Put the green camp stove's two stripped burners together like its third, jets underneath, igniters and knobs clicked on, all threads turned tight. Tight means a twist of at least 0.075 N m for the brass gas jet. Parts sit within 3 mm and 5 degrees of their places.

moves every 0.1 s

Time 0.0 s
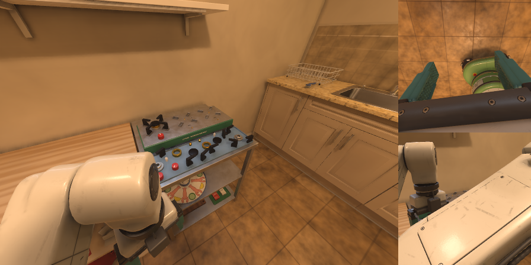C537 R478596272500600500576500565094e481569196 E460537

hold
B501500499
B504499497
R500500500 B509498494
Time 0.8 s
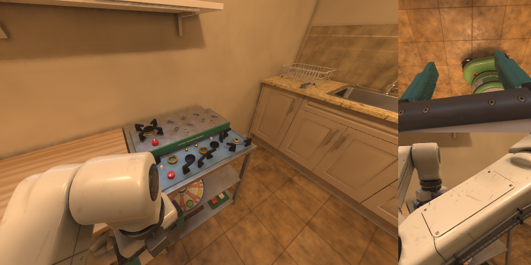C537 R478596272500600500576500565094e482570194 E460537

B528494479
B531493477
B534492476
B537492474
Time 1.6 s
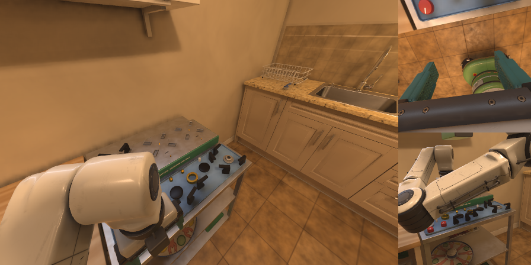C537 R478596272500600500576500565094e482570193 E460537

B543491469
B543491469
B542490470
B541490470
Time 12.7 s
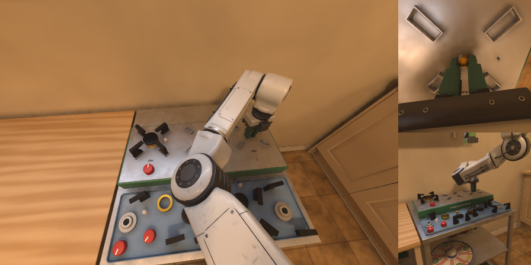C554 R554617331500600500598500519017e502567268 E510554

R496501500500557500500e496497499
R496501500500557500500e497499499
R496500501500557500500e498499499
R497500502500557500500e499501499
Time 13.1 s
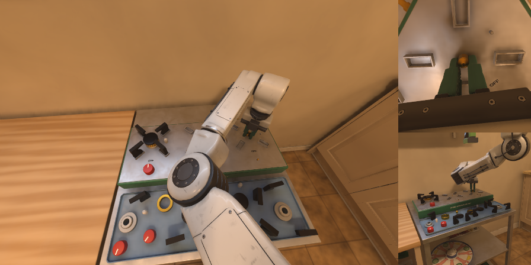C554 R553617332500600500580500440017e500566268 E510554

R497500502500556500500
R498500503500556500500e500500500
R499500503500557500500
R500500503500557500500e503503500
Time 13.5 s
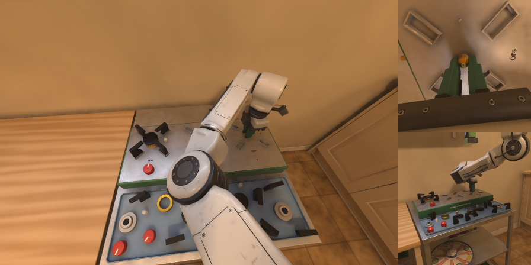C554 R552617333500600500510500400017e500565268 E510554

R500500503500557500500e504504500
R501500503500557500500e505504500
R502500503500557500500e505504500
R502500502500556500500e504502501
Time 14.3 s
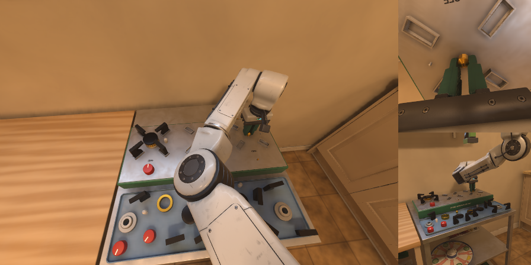C554 R554617335500600500400500498017e503566269 E510554

R502500499500534500500e500496502
hold
hold
R500500500500500500500
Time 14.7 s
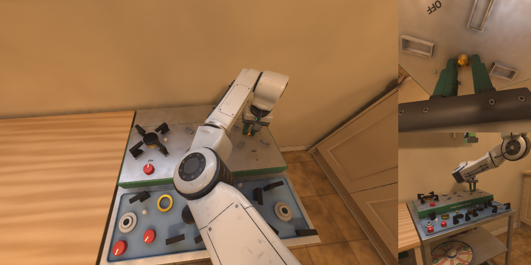C554 R554617335500600500402500518027e503565270 E510554

R500500500
hold
hold
R499499499500476500500
R497499498500452500500
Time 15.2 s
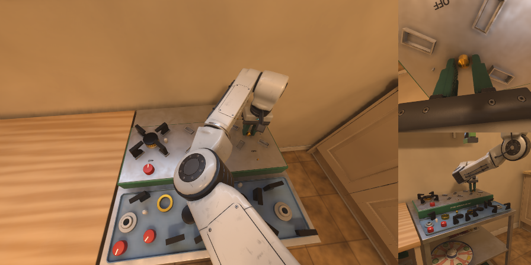C554 R554617335501600500400501496027e503565270 E510554

R497500497500442500500e503513495
R498500497500442500500
R500500497500441500500
R500499497500441500500e507514496
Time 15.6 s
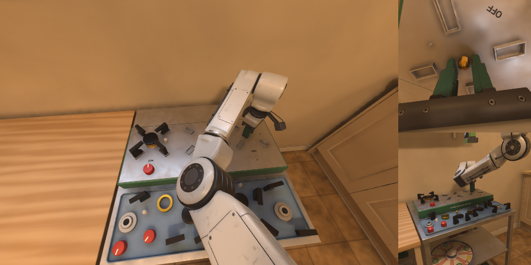C554 R553617334501600500430501429027e504570267 E510554

R502500498499441500500
R503500499499442500500
R502499499500442501500e511513497
R501500499500442501500
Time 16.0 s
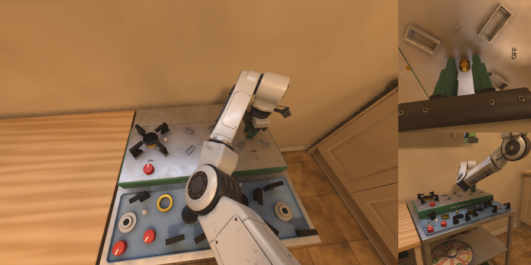C554 R554617333500600500518500402027e508576266 E510554

R500500500500443500500
R500499500500445500500
R500500500500447500500
R500500500500447500500e500500500
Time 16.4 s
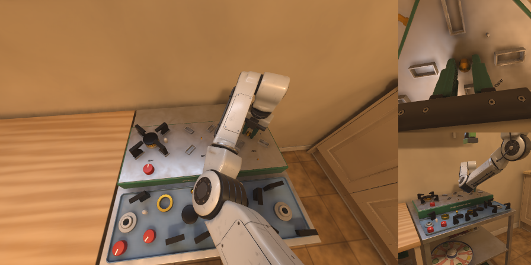C554 R554617333500600500583500445027e511580264 E510554

R500500500500447500500
R499499500500447500500e499498501
R500500499499447500500e500498501
R499499500500446500500e499498501
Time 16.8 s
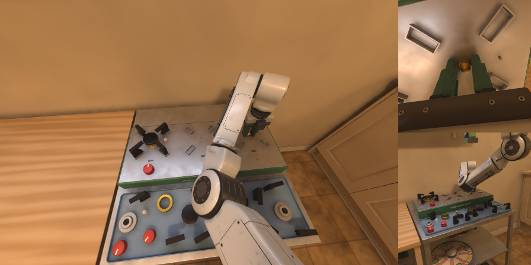C554 R554617333500600500598500520027e511579265 E510554

R500500500500446500500e500500500
R500499500500447500500e501500500
R500499499500447500500e499498501
R501500499500447500500
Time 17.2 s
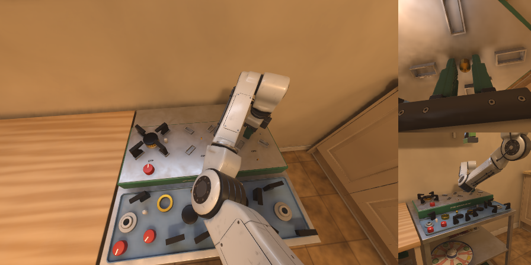C554 R554617333500600500564500577027e511579265 E510554

R500500500500448500474e500500501
R500500500500464500500
R499499500500485500500
hold
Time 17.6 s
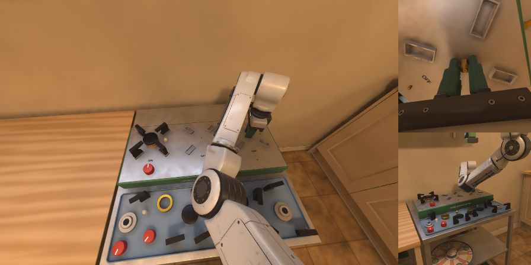C554 R554617333500600500517500599017e511579265 E510554

hold
hold
R501499499500502500500
R501499500500520500500e490487504
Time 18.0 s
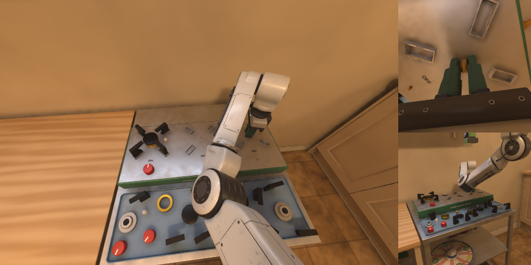C554 R554617333500600500521500598017e511579265 E510554

R501499499500543500500
R500499499500556500500
R500499499500559500500
R500499499500558500500e494491503
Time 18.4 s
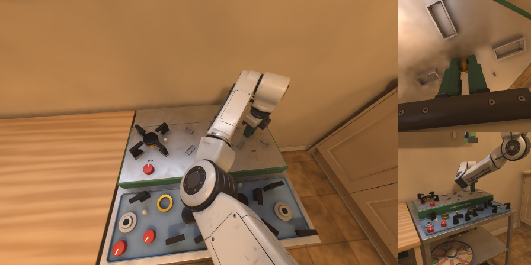C554 R554617333500600500578500562016e505572267 E510554

R500499499500558500500
R500499499500558500500
R500499499500559500500e494489503
R500499499500560500500
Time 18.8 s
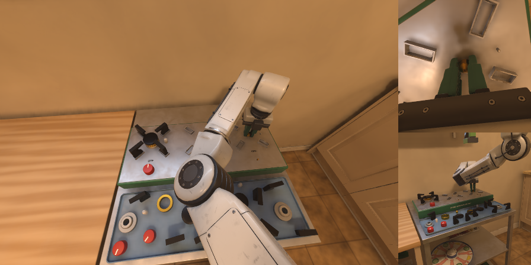C554 R554617333500600501596500472016e503568268 E510554

R500499499500560501500
R500499499500560501500
R499499499500560500500
R499499499500559500500e496492502
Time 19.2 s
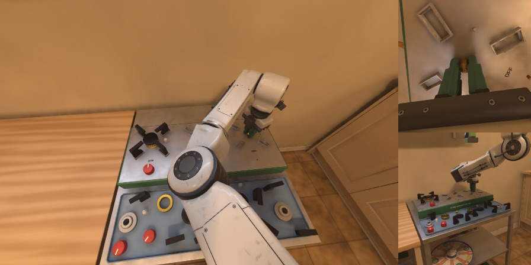C554 R554618333500600500550500413016e501563269 E510554

R499499499500559500500e498496501
R499499499500560500500e499499500
R499499500500560500500e500500500
R499499500501560500500e500501500
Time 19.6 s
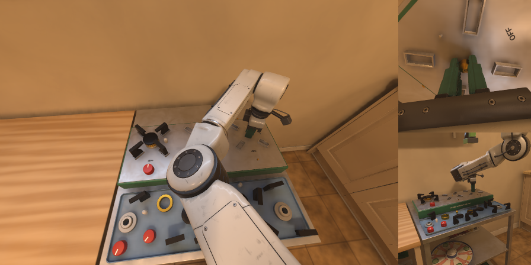C554 R554617333501600500456500410016e500562270 E510554

R499499500501559500500e500500500
R499499500501559500500e500500500
R499499500501560500500e500500500
R499499500500560500500e500500500
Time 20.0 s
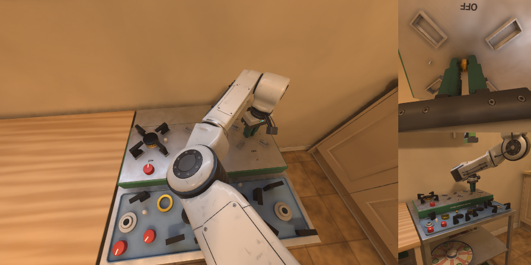C554 R554618333500600500403500476016e500562270 E510554

R500499500500558500510e500500500
R500499500500542500500
R500499500500519500500
hold
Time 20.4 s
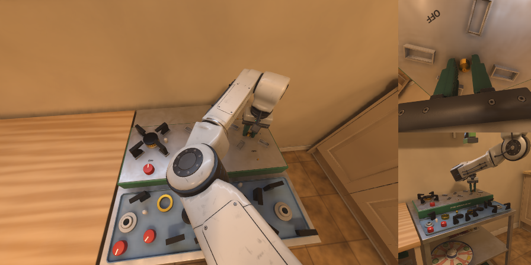C554 R554617333500600499403500525026e500561270 E510554

hold
hold
R500499500500476500500e506518494
R500499500500452500500
R501501500500442500500
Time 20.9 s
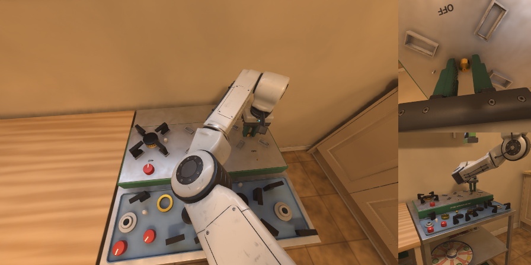C554 R554617333501600499400500491026e502566269 E510554

R500500500500442500500e506513496
R500500499500441500500
R500499500500441501500
R500499500500442501500
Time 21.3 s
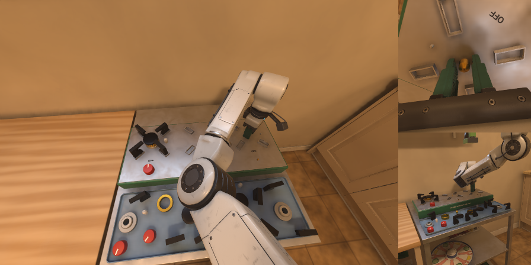C554 R554617333500600500442500419026e505571267 E510554

R500500500500443500500
R500500500500443500500
R500500500500442500500e510513496
R500500500500442500500
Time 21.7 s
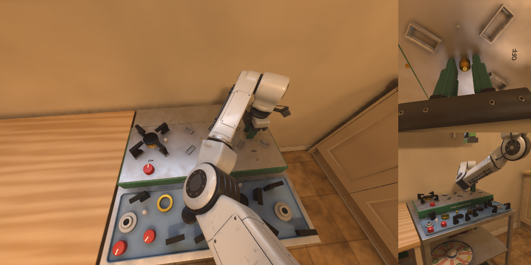C554 R554617333500600501522500402026e508576266 E510554

R500500499500442500500
R500499500500443500500e511512497
R501500500500445500500e507507499
R500500499499446500500e501500501
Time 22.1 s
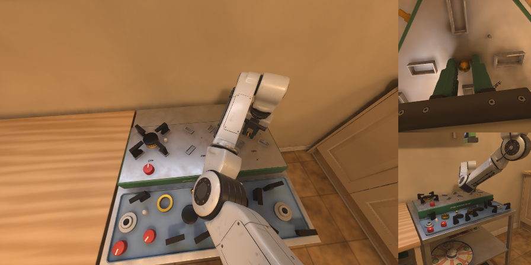C554 R554617333500600501587500451026e511580264 E510554

R499499500499447500500
R500499500500447500500e501500500
R501500500500447501500e498497501
R500500500500446500500
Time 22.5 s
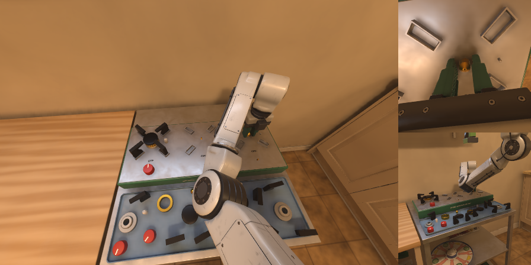C554 R554617333500600500597500526026e511580265 E510554

R500500500500446500500e500500500
R500499499500447500500e499499501
R500499500500447500500e499498501
R500500500500449500474
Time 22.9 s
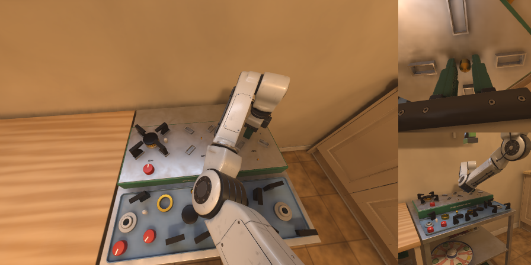C554 R554617333500600500550500587026e511580265 E510554

R500500500500466500500e500500500
R500500499500486500500
hold
hold
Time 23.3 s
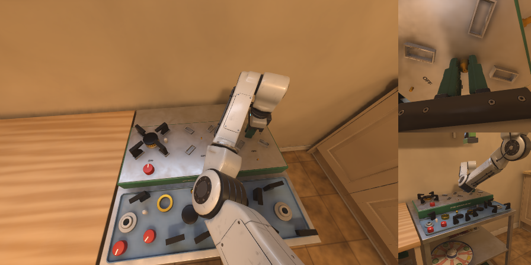C554 R554617333500600500521500598017e511580265 E510554

hold
R500499499500503500500
R501499500500522500500e490488504
R500499499500545500500
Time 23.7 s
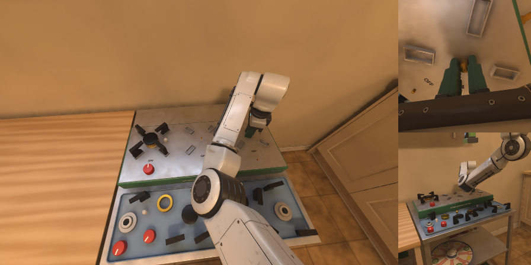C554 R554617333500600500526500597016e510578265 E510554

R500499499500557500500
R500499499500559500500
R500499499500559500500e494491503
R500499499500558500500
